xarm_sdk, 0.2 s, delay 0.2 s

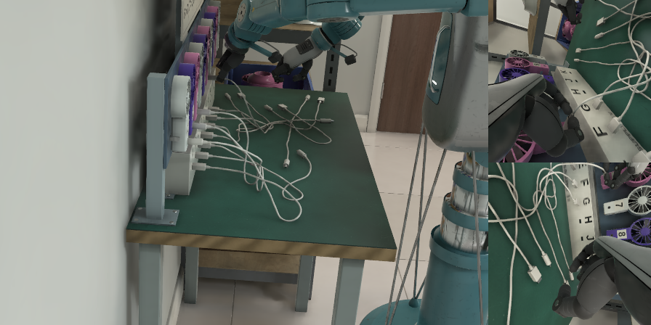R 490 -289 77, 30 -42 -86, 81 59 0, 15, tips 17 26 106, 18 68 107, 7 43 74. L 630 -38 134, 49 7 -87, -13 99 0, 1, tips 19 -33 107, 20 -54 104, 6 -45 63. Base. Camera 309 1539 605, 14 -91 -39, -98 -18 6
right.set_servo_cartesian([490.4, -289.1, 76.9, -179.9, 31.0, 125.9])
right.set_gripper_position(132)
right.move_thumb(17.5, 25.6, 105.9)
right.move_index(17.6, 67.8, 107.4)
right.move_middle(6.7, 43.2, 73.9)
left.set_servo_cartesian([630.0, -38.1, 133.8, 179.8, 29.8, -172.4])
left.set_gripper_position(7)
left.move_thumb(19.1, -33.5, 106.5)
left.move_index(19.7, -53.5, 104.3)
left.move_middle(6.4, -45.0, 62.9)
base.move(0.0, 0.0, 0.0)

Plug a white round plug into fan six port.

right.set_servo_cartesian([491.1, -289.0, 76.5, -179.8, 31.0, 125.9])
right.set_gripper_position(134)
right.move_thumb(17.4, 25.6, 106.0)
right.move_index(18.5, 67.2, 107.3)
right.move_middle(6.7, 43.5, 73.5)
left.set_servo_cartesian([615.8, -39.5, 146.8, 179.8, 29.9, -171.9])
left.set_gripper_position(93)
left.move_thumb(18.1, -27.6, 106.5)
left.move_index(18.7, -63.0, 106.3)
left.move_middle(6.4, -44.1, 66.4)
